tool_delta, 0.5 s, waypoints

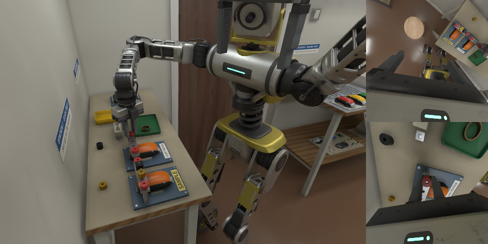R -198 467 708, 0 100 0, 67 0 74, 24. L 112 80 364, 0 100 0, -63 0 78, 110. Base. Camera 555, 1 51 86, 100 -1 0

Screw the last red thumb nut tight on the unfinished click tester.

R501501499500500554486 L500500500 B500500500
